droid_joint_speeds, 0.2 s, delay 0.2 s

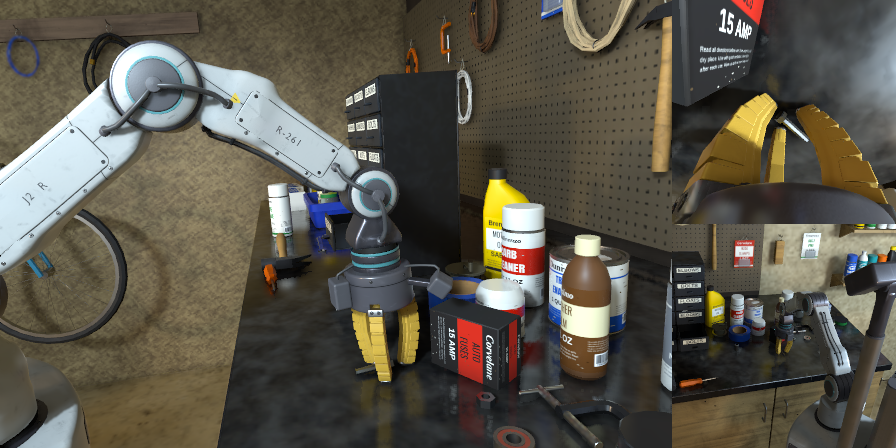R joints 30 46 83 48 -154, 498 -257 7, 5 -3 -100, -84 -55 -2, 30. Torso joints 541. Camera 86 -630 324, 66 73 -20, 73 -68 -8

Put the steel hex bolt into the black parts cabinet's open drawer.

[0.00, 0.00, 0.00, 0.00, 0.01, 0.80, -0.001]
